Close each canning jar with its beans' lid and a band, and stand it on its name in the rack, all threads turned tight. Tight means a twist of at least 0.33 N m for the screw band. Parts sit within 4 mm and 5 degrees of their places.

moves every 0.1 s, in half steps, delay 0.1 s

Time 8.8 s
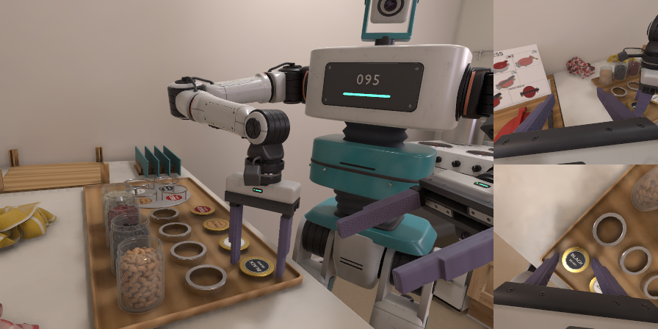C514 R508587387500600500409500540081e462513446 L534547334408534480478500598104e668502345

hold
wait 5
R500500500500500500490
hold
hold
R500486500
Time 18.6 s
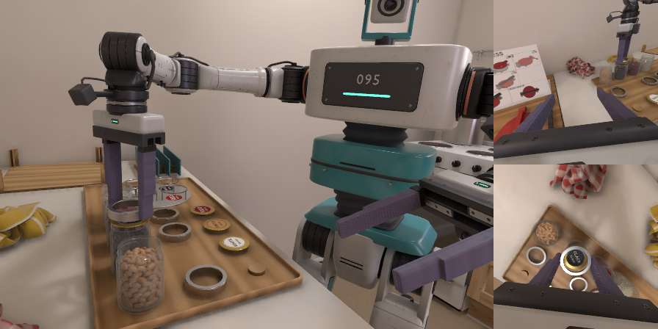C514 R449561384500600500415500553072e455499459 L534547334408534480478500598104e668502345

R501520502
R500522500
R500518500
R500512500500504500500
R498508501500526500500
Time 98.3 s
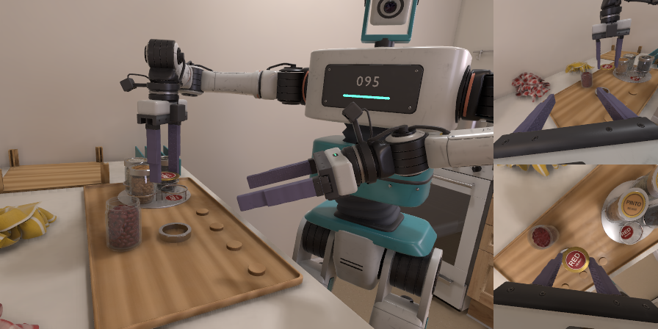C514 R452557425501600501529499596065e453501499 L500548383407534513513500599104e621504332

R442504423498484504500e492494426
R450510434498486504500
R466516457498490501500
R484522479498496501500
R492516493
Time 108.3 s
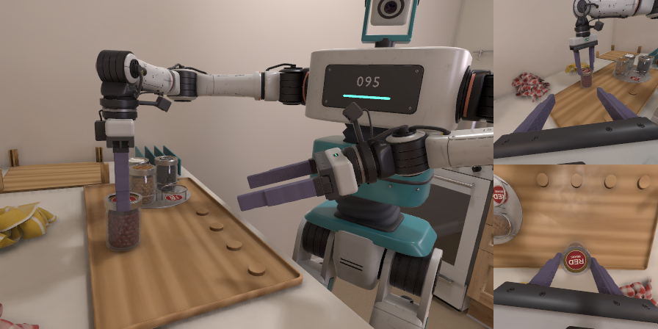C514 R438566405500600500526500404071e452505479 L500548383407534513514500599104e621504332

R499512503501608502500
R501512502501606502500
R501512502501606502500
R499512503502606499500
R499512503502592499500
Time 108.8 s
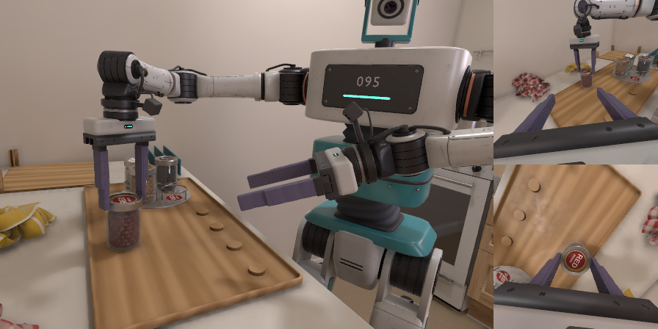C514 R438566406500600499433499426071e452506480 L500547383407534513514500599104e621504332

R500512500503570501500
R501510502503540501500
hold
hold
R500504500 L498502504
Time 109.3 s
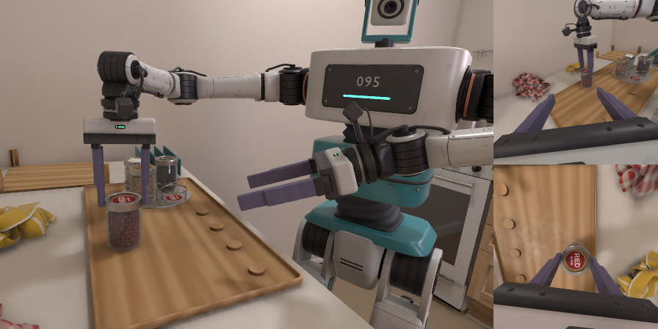C514 R438566406500600499405500470071e452507480 L500547383407534513514500599104e621504332

R501496502503496501500 L494506510
R502478503503478501500 L486508520500502500500
R506460506500454500500 L481508527
R512454509498426501500 L477510536498504501500
R518458519500404500500e499478522 L471516542
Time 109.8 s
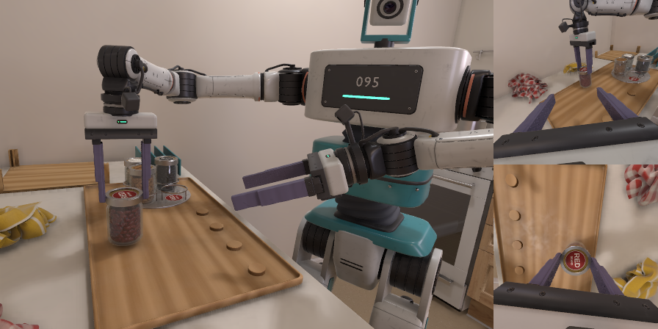C514 R438562406500600500411500454071e452505480 L497549387407534514515500599104e616506332

R523466524500396500500 L469516546500504500500
R528476528500394500500 L468516549500504500500e445516513
R528482528500392500500 L468516549500504500500e446520518
R527486526502392499500 L468518549500504500500e450520517
R527488526502394499500 L468516549501506502500e450518522
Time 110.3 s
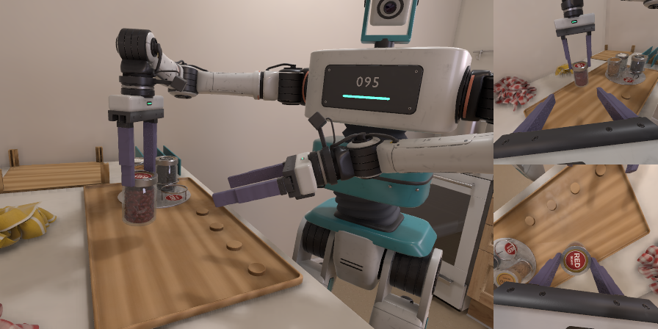C514 R444554413500600500489500401071e452502487 L488553399408534517518501598104e602512336

R527492526500394500500 L470518548
R525492527500394500500 L470518548500504500500
R525494527500392500500 L468516549500506500500
R525494527502392499500 L468516549
R527494526502394499500 L468516549500504500500
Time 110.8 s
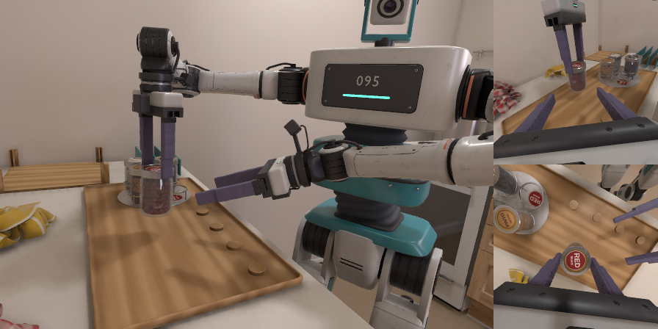C514 R451552420499600500579500438071e452502494 L479558413408534522523500597104e589517342

R527496526500394500500 L470516548500504500500e455508531
R527496526500394500500 L470516548500504500500e456506532
R528496528502394499500 L468516549500506500500e460512535
R528496528502392499500 L470516548
R529498530502392499500e506496531 L471518547499504498500
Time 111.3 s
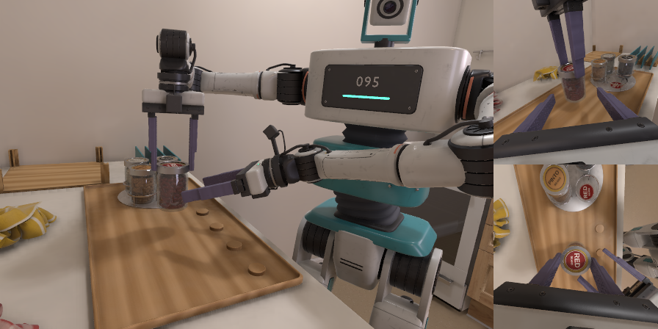C514 R459552428499600500594501535071e454502501 L470563426409534526527500596104e577521352

R530498531502394499500e508492530 L470514545500504500500
R529498530500394500500 L475514537500504500500
R526498524500394500500 L480512530
R517498518502394499500 L487506521500502500500
R511498512502392499500 L494504513
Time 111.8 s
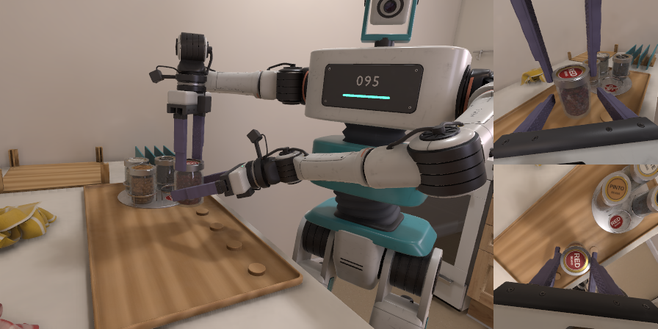C514 R466552436499600499519501598071e456501509 L463567437410534528530500595104e569525361

R506498506502392499500 L498502504
R502498503500398500500
R500498500500416500500
R500498500500440500500 L500500500500500500460
R500498500501468502500 L500500500500500500460
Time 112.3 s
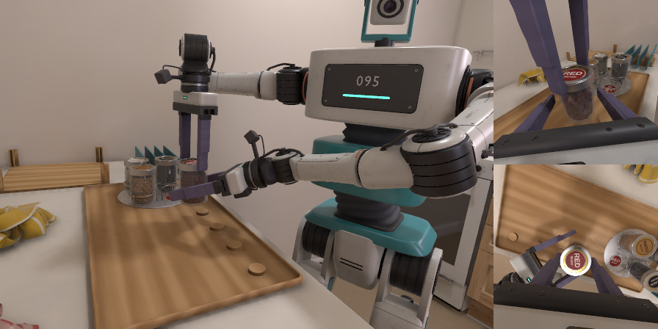C514 R468552437500600500432500573071e456502510 L462567439410534529531500595104e568526362

L500500500500500500460
R502496499500498500500 L500500500500500500460
L501500497500500500480
L500500496
R501498502
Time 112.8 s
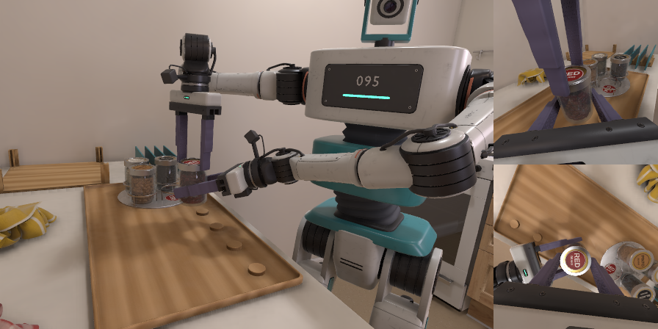C514 R468552437499600499422500562071e456502510 L462567439411534529531500595070e568526363

hold
hold
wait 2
R501498502502528499504
R501498502502558499500e498494501
R501498502502582499500
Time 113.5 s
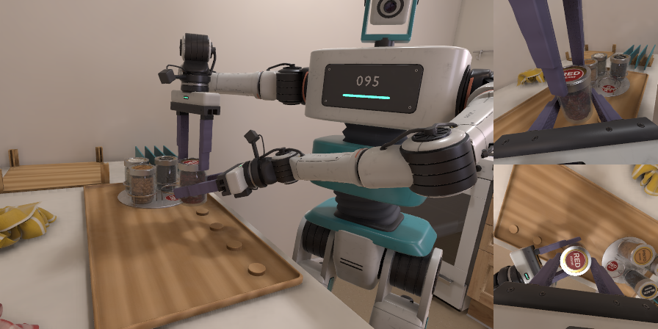C514 R468552437499600500431500573071e456502509 L462567439411534530532500595070e568525363

R502498503501596497500
R503500501499604498500
R503498501499604498500
R503498501499604498500
R502498499499604498500
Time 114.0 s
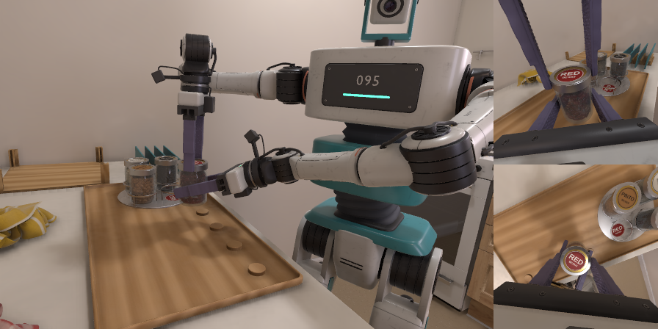C514 R468552437499600500516500599071e456502509 L462567439411534529532501595070e568525363

R502498499499604498500e502494503 Le503508498
R502498499497604499500
R500498500497606499500
R500498500497606499500
R500498500498604501500
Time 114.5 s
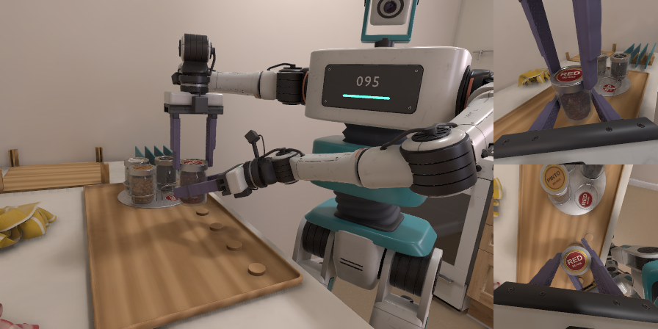C514 R468552437500600501591500542071e456501509 L462567439411534529532502595070e568525362

R501498502498604501500
R501498502498604501500
R500498500498602501500
R500498500500588500500e502492503 Le502502499
R500498500500570500500
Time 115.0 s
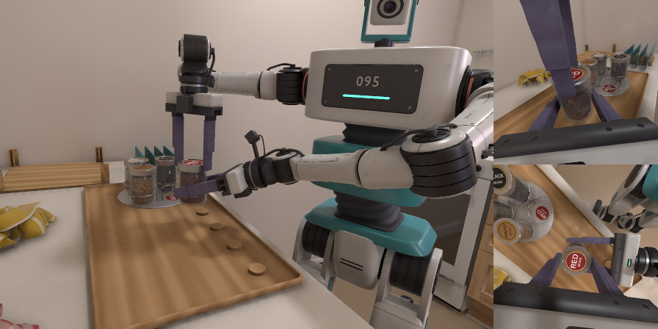C514 R468552437500600500586500450071e456501509 L462567439411534529532501595070e568526362

R501498502498552501500
R500498500498540501500
R498498501500528500504
hold
hold
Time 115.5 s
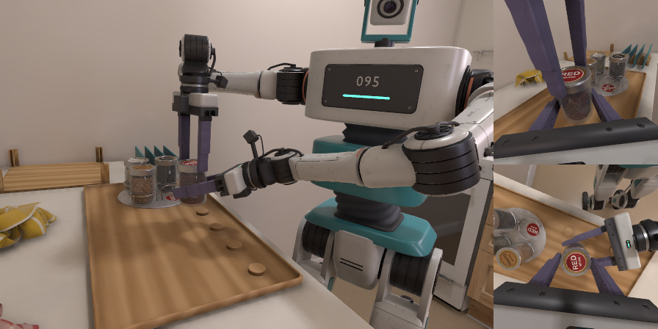C514 R468552437500600500565500424073e456500509 L462567439412535532534500594070e568525362

hold
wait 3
R498498501500504500490 L502498499501494502534
hold
hold
hold
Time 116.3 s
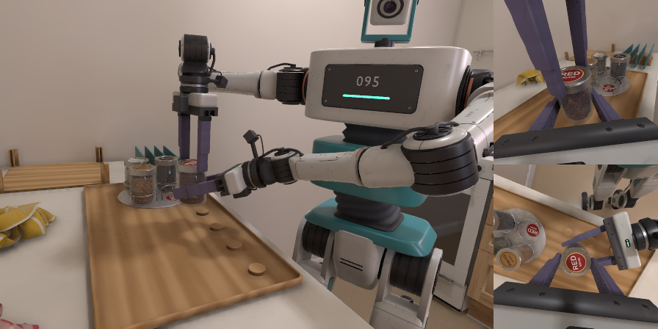C514 R468552437500600500565500424072e456500509 L462567439411535531533501594070e568525362

hold
hold
L509500499500500500500
L522500494e510494485
R499498505500502500500 L547500485e526496469
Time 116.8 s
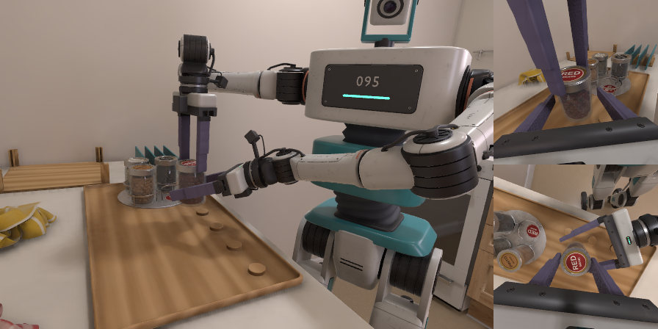C514 R467553437500600500563500422072e456501510 L463567439411534529531500595104e568526362

R493496516500504500500 L576500475e547506454
R483496535500514500500 L594498471e563508445
R471496558500528500500 L600494470e568506447
R462498575500542500500 L600492470e572500449
R459498581501552502500 L596492470e575500454
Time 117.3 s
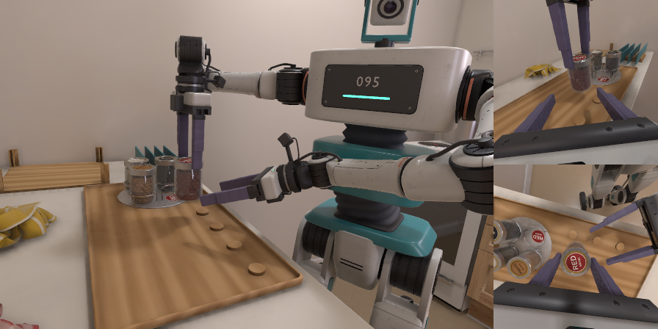C514 R464552445500600500554500416072e460500518 L483567432411534529531500595104e582526350

R459498584501558502500 L582492474e567498464
R459500584501558502500 L559494482
R460500583500554500500 L532496491
R460502579500550500500 L511500496
R468504565503538501500
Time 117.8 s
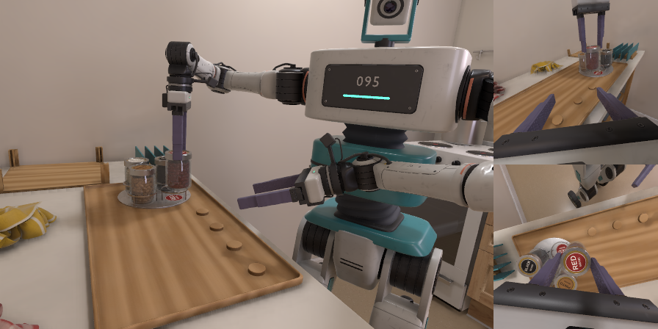C514 R452553467500600499504499400072e475498538 L502565426411534529531500595104e597526341

R478506543503524501500
R489504520500512500500
hold
hold
hold
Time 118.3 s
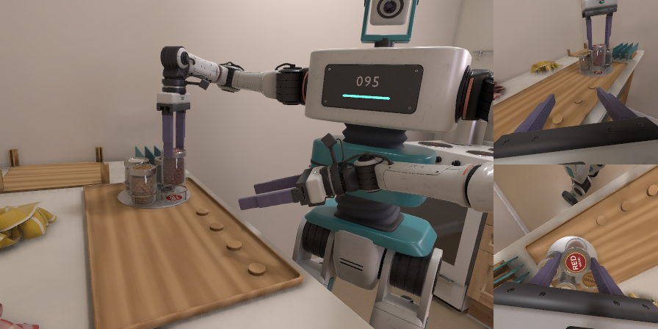C514 R447554478500600500482500402072e482497544 L502565426411534529531500595104e597526341

hold
R503502501501500502500
R504506500
R504514500501500502500
R502520499e502506503
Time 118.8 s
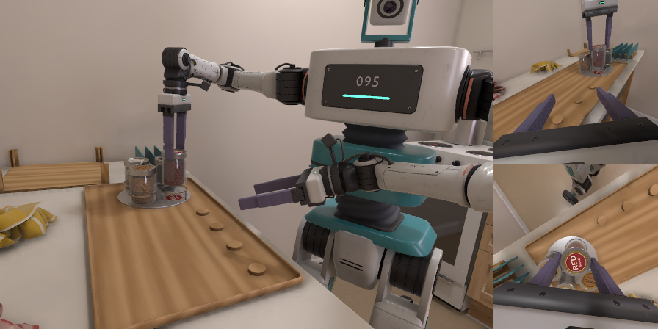C514 R448555478499600500483500402072e482497544 L502565426411534529531500595104e597526341

R502528499
R500532500
R500530500
R500522500
R500512500
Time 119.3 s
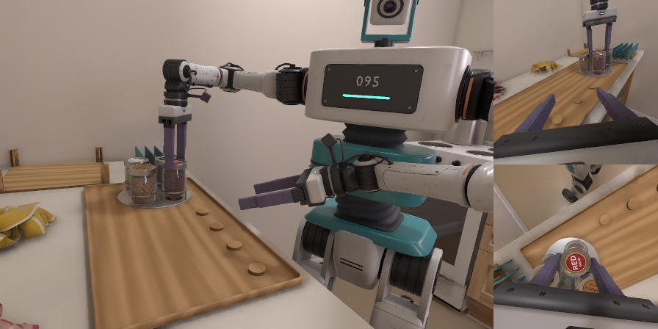C514 R448564478499600501483500402072e482497544 L502565426411534529531500595104e597526341

R501504502
R500500500
hold
hold
R500502500500500500515
hold
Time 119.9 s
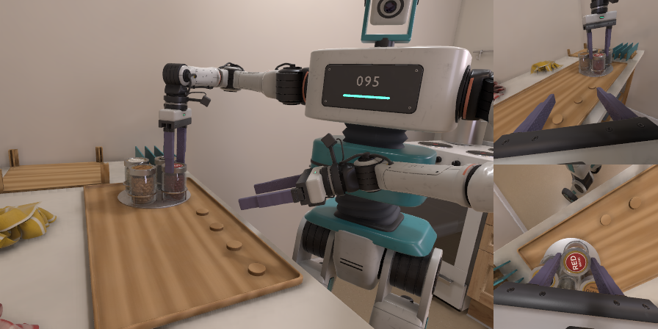C514 R448566478499600500483500402072e482497545 L502565426411534529531500595104e597526341

hold
hold
R502492499
R502478499
R500456500
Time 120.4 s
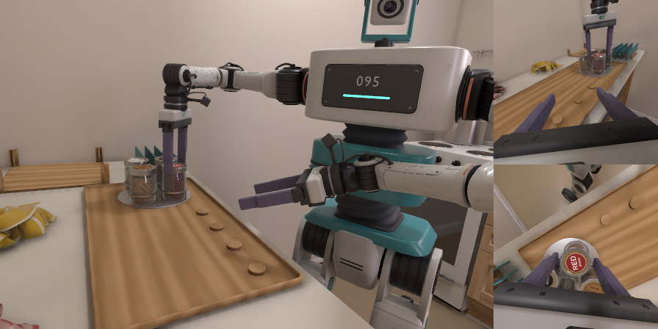C514 R448565478499600500483500402087e482497545 L502565426411534529531500595104e597526341

R498430501
R500414500
R502410499e484508488
R502422499e479510484
R500446500
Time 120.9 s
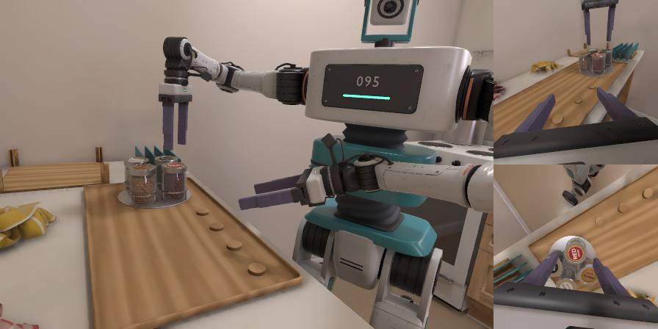C514 R448546477498600500483500402087e480498543 L502565426411534529531500595104e597526341

R500470500
hold
hold
hold
hold
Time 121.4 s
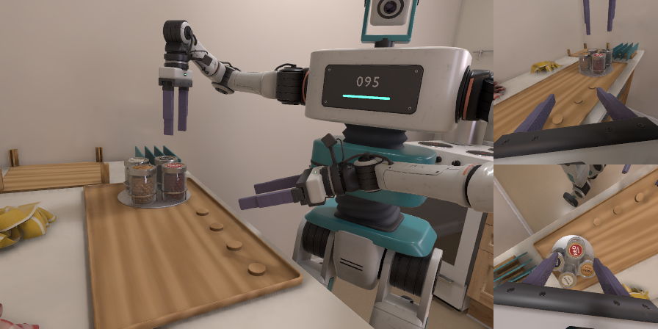C514 R448538478499600500483500402087e478498541 L502565426411534529531500595104e597526341

hold
hold
hold
hold
hold
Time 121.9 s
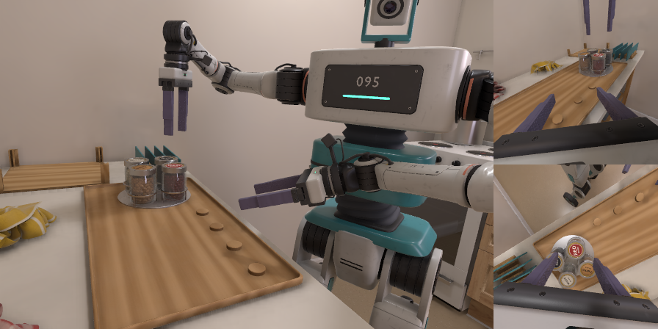C514 R448538478499600500483500402087e478498541 L502565426411534529531500595104e597526341

hold
hold
hold
hold
hold
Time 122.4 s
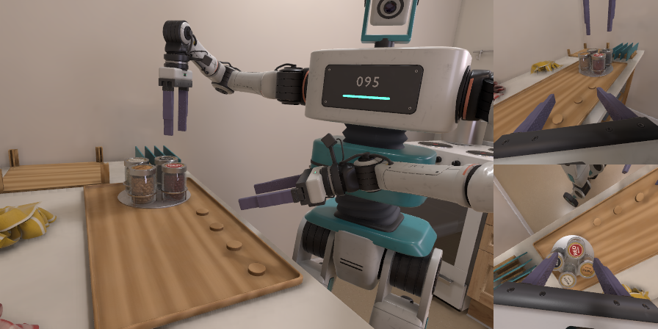C514 R448538478499600500483500402087e478498541 L502565426411534529531500595104e597526341

done
